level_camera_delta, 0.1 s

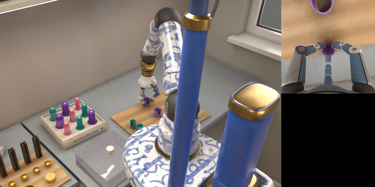R 52 926 1305, 0 100 1, -100 0 8, 35, tips 0 -24 147, 23 13 147, -23 13 147. Base. Camera 1750, 1 56 83, 100 -2 0

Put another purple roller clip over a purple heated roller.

R499499500500500500484t500504498i496498498m505496498 B500500500
